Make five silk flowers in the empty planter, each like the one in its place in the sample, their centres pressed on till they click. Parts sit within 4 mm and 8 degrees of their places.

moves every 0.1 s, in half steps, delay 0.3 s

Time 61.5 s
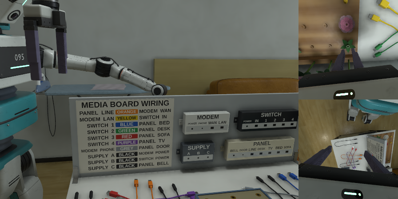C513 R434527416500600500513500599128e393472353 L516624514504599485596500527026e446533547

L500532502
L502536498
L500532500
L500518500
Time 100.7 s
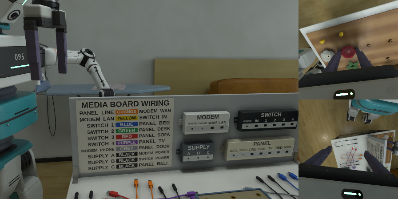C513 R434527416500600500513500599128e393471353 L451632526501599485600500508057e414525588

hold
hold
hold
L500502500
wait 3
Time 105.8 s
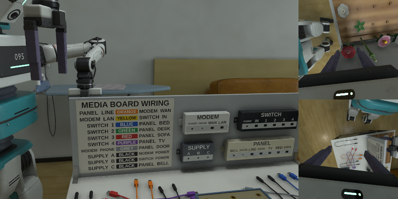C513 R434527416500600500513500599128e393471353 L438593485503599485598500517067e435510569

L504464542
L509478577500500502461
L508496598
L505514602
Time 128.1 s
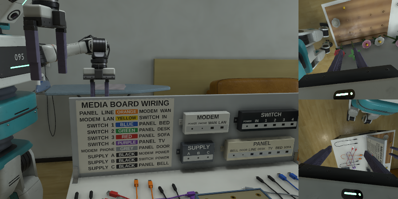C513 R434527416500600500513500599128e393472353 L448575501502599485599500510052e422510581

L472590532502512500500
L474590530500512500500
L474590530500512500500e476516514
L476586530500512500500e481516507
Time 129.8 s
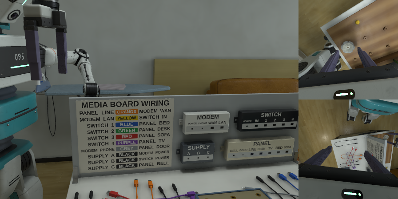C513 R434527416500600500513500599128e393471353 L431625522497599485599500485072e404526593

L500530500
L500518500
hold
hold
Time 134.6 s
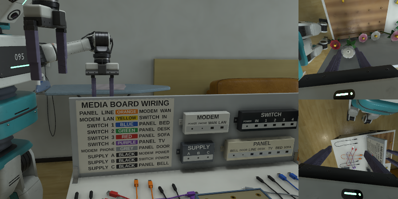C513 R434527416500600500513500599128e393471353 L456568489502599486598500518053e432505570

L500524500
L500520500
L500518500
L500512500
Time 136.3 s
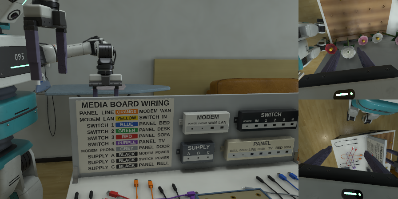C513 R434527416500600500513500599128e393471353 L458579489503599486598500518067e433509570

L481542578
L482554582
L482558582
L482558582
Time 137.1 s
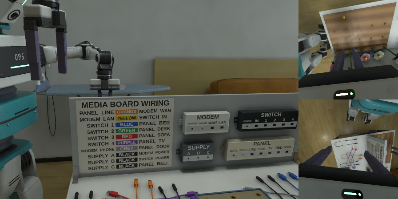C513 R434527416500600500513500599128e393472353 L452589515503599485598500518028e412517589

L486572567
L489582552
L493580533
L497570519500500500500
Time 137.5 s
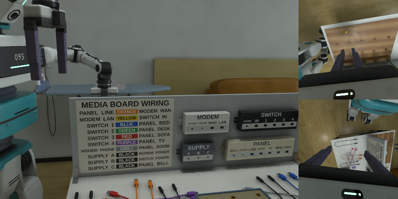C513 R434527416500600500513500599128e393472353 L448602532503599485598500518028e396521596

L499554508
L500536502
L500518500
hold
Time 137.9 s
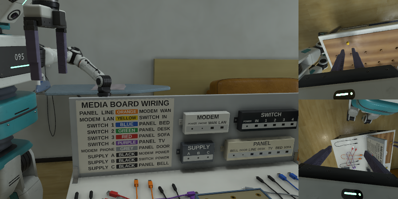C513 R434527416500600500513500599128e393471353 L447620541502599485598500517028e393523597

hold
hold
L499500504
L498502510
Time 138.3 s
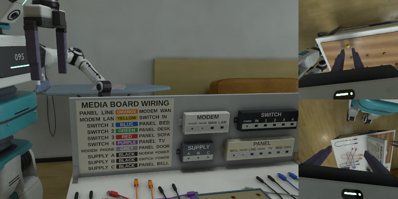C513 R434527416500600500513500599128e393471353 L446625541502599485598500518028e395524596

L499516508
L500532502
L500536500e523502495
L498532500
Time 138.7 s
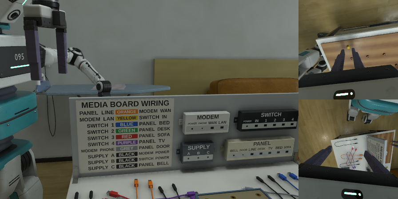C513 R434526416500600500513500599128e393471353 L446625542503599485598500518028e394524597

L502516500
hold
L500500500
L500500500500500500472
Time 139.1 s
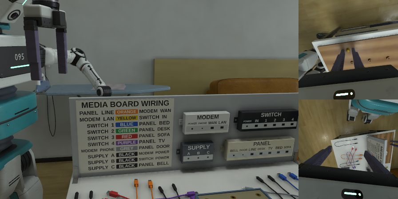C513 R434527416500600500513500599128e393471353 L446633542502599485598500518028e398525595

hold
hold
hold
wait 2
L500496500
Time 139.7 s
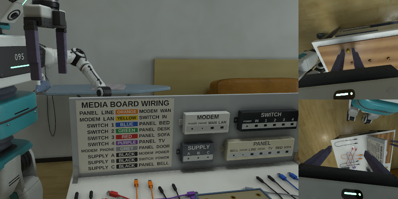C513 R434527416500600500513500599128e393471353 L446633542502599485598500518020e398525595

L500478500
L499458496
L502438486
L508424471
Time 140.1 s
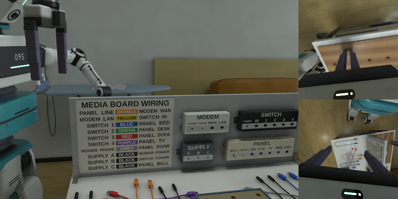C513 R434527416500600500513500599128e393471353 L446632542502599485598500518013e398525595

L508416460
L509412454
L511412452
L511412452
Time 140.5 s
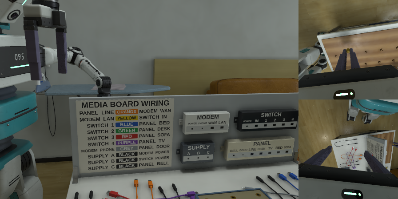C513 R434527416500600500513500599128e393471353 L447617538503599485598500518014e395523596

L509412452
Re500500500 L509412454e540474484
L511412452
L511412450
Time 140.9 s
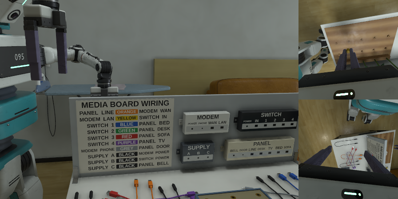C513 R434527416500600500513500599128e393471353 L450597527503599485598500518013e399521595

L514420441
L516432431
L518450418e569458447
L519470412
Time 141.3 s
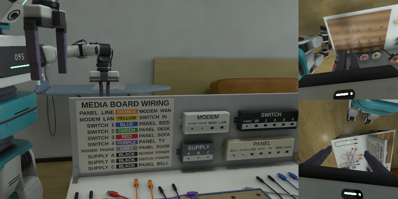C513 R434527416500600500513500599128e393471353 L452577516503599485598500518013e409515591

L520486416
L517496425
L514500443
L509500464
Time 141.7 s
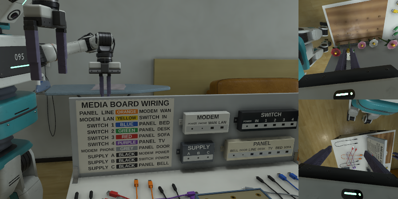C513 R434527416500600500513500599128e393471353 L456568498502599486598500518013e424506579

L504500483
hold
L500500500
hold
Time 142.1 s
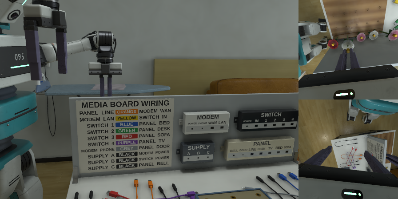C513 R434527416500600500513500599128e393471353 L458567487502599486598500518013e433504569

L500502500
L499514504
L499528506
L499530506
L499526504
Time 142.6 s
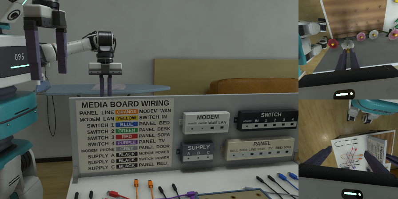C513 R434527416500600500513500599128e393471353 L458567487503599485598500518013e433504569

L498522502
L500516502
L500508500
L500502500
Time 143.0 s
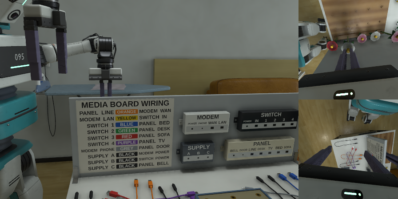C513 R434527416500600500513500599128e393471353 L458573488502599485598500518013e433507570

hold
hold
L500506500
L500514500e501498496
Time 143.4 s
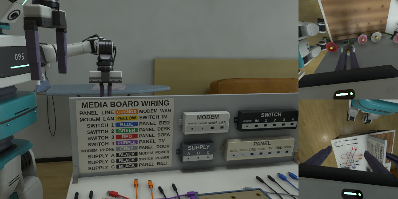C513 R434527416500600500513500599128e393471353 L458576488502599485598500518013e433508570

L500516500
L500522500
hold
hold
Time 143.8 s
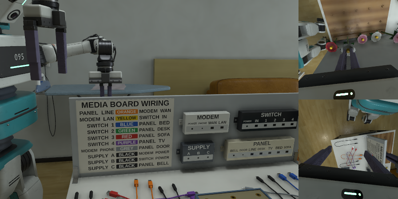C513 R433526416500600500513500599128e393471353 L458576488503599485598500518013e433507570

L497510505502500502509
L497500505
L500490502
L500484500
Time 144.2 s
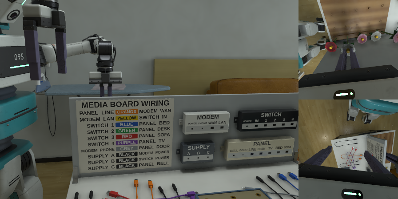C513 R433527416500600500513500599128e393472353 L458576488503599485598499518013e433507570

L500488498
L500494498
hold
hold
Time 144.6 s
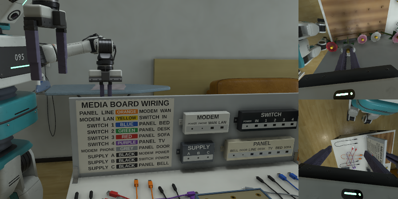C513 R434527416500600500513500599128e393472353 L458574489503599485598500518014e433507570

L500506500
L500510500
L500510500
L500508500
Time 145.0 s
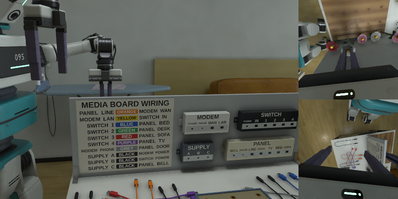C513 R434526416500600500513500599128e393472353 L458574488503599485598500518014e433506570

L500506500
L500504500500500500512
hold
L500500500
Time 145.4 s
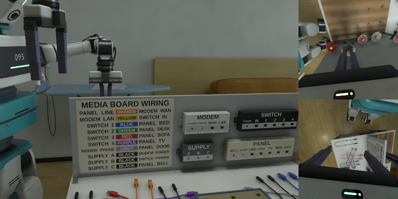C513 R434526416500600500513500599128e393472353 L458576488503599486598500518014e433507570

hold
hold
hold
L500498500
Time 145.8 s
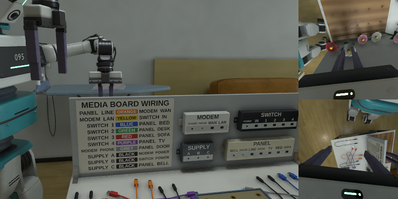C513 R434526416500600500513500599128e393472353 L458576488503599486598500518026e433507570

L500482500
L501466504
L495454521
L489450538500500500540
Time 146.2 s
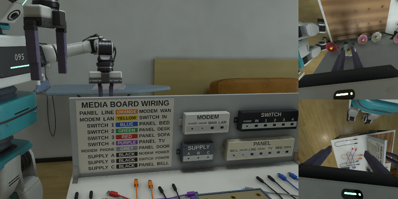C513 R434527416500600500513500599128e393472353 L458576488503599486598500518026e433507570

L487458548500500500540
L487470548500500500540e463496536
L489480538500500502540e470494527
L494488527500500502540
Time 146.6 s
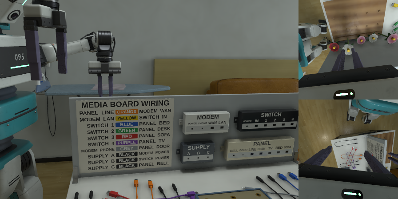C513 R434527416500600500513500599128e393472353 L457565494503599485598500518026e430505573

L496494515500500500540
L499498504502500500540
L500500500502500500540
L500500498500500500533
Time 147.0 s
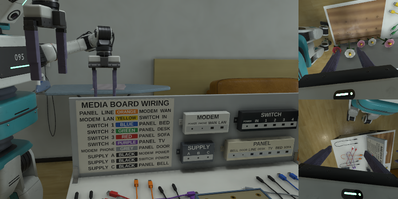C513 R434527416500600500513500599128e393472353 L455561502503599485598500518066e423504580

hold
L500500500
hold
hold
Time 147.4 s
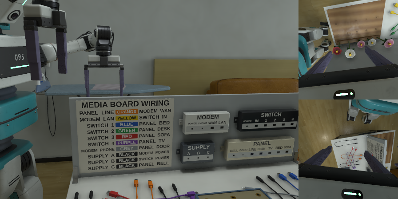C513 R434527416500600500513500599128e393472353 L455561502503599485598500518128e422504580

B500500502
B500500509
B500500518
B500500528
R500500502 L500500502 B500500537
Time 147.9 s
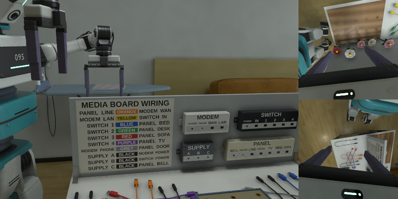C513 R434527416500600500513500599128e394472353 L454561502503599485598500518128e422504580

B500500546
B500500553
L498500502 B500500560
B500500566
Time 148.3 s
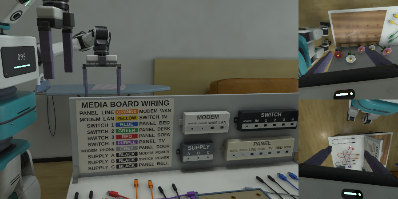C513 R438527424500600500503500600128e402472357 L450561512504599486596500528128e412504585

R500500502 B500500571
B500500574
B500500577
B500500578
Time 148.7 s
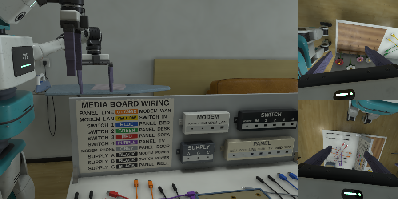C513 R444527441500600500483500599128e421472368 L439561530507599487589500546128e389505594

B500500579
B500500578
B500500575
B500500572
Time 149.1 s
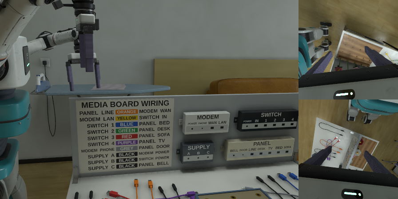C513 R447527464500600500460500592128e442472387 L420561548510599489575500566128e357505599

B500500567
B500500562
B500500555
B500500548
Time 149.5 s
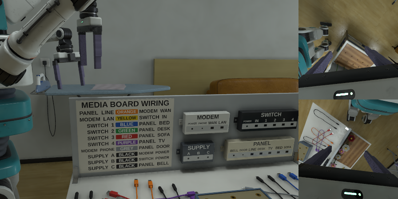C513 R444527485500600500440500580128e457471410 L399561562513599491558500581128e325505596

R501500499 B500500540
B500500531
L503500500 B500500522
B500500513
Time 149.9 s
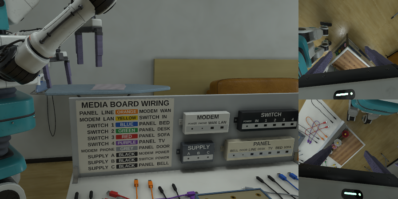C513 R439527500500600500428500569128e465471429 L382561568514599493544500590128e302505589

R501500499
L501500499
hold
hold
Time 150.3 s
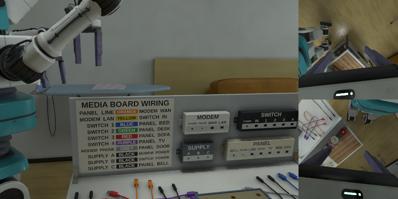C513 R437527505500600500424500565128e468472437 L376561569514599494539500592128e293505585

hold
E495500
E475500
E443500
E410499
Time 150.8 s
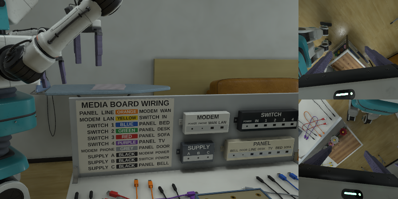C513 R437527504500600500424500565128e468472437 L377561569514599494539500592128e294504585

E387499
E379499
E388499
E413499
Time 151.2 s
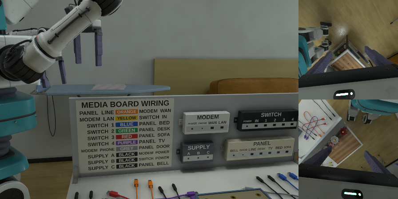C513 R437527504500600500424500565128e468472437 L377561569514599494539500592128e294504585

E448499
hold
hold
hold
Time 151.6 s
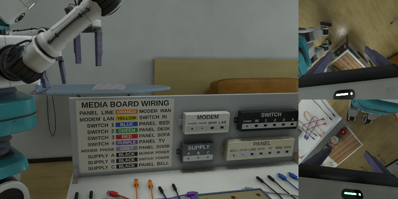C513 R437527504500600500424500565128e468472437 L377561569514599494539500592128e294504585

hold
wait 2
R506506506500514498460
R513514513498530496460
R517516513498536494460
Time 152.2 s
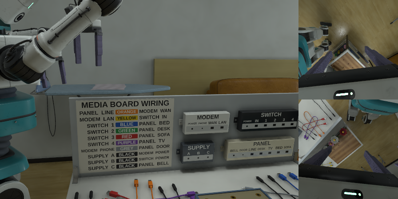C513 R437527504500600500424500565128e468472437 L377561569514599494539500592128e294504585

R517516513498536494460
R517516509500534494460e492490505
R520518507500534496460e492492503
R522518505500534496460
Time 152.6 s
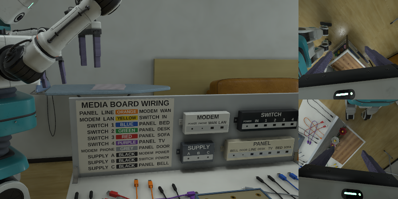C513 R440529506503600499437503578096e467471438 L377561569514599494539500592128e294504585

R522520505500534496460
R524520504498534494460
R524520502498534494478
R524522502500534496500
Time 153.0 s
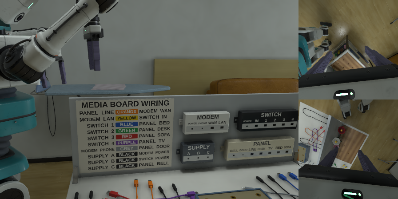C513 R444533508506600497460505592067e466470439 L377561569514599494539500592128e294505585

R526522500500534496500e498498498
R528524498500536494500
R526524498500536494500
R526526496500534496500
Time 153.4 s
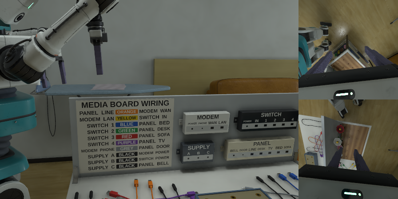C513 R449538509508600495486506599033e466470441 L377561569514599494539500592128e294504585

R530528496500534496500
R530532494500534494500
R531532492498534494500
R533534490498534494500e518520503
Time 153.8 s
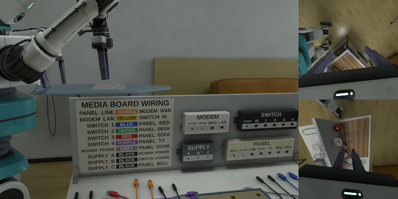C513 R456543508510599492514507599026e466470441 L377561569514599494539500592128e294505585

R533538490498534494500e522526503
R535544488498534496500e524532504
R537550486498534496500e524536504
R537558484496534494500e528546502
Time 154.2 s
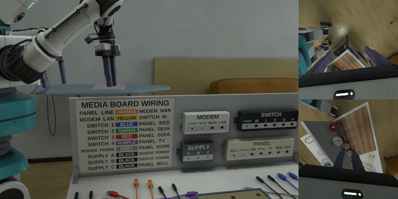C513 R463550506512599488540506591026e468473441 L377561569514599494539500592128e294504585

R537568482496534494500e528550504
R539578481496534496500e530558502
R538584478494534496500e528558504
R532586476494534496500e524560502
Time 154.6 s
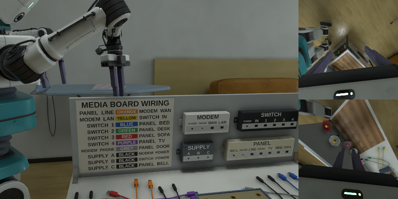C513 R471562503511598483563506577026e474481442 L377561569514599494539500592128e294504585

R526584476496534496500e518552501
R518570477496534494500e512536503
R507556478497532492500e510532503
R501542482497532492500e510536497
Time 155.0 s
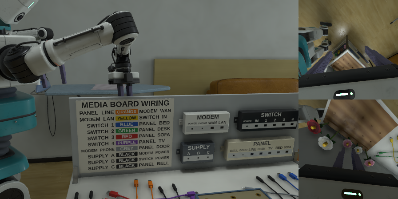C513 R478578499509597477580507560026e480494443 L377561569514599494539500592128e294504585

R497530484496534494500
R495520486496534494500
R493514489497532492500
R494506494498520496500
